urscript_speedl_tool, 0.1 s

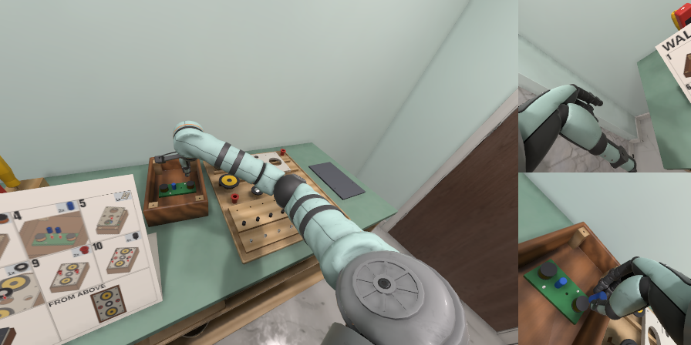R -182 421 490, 1 100 0, -39 1 92, 6, tips 13 28 104, 20 47 105, 5 46 106. L -580 211 -124, -11 99 8, 80 14 -58, 61, tips 13 11 103, 13 -89 104, 5 -37 63. Base. Head -43 29. Camera 528, 10 62 78, 99 -16 0

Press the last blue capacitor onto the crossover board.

speedl(in_tool([0.055, 0.030, 0.110, 0.06, 0.01, -0.10]), a=5) # right
rq_move(255) # right
set_thumb([0.000, 0.000, 0.000]) # right
set_index([0.000, 0.000, 0.000]) # right
set_middle([0.000, 0.000, 0.000]) # right
speedl(in_tool([0.000, 0.000, 0.000, 0.00, 0.00, 0.00]), a=5) # left
rq_move(62) # left
set_thumb([0.000, 0.000, 0.000]) # left
set_index([0.000, 0.000, 0.000]) # left
set_middle([0.000, 0.000, 0.000]) # left
set_base([0.000, 0.000, 0.00])
set_head([0.00, 0.00])
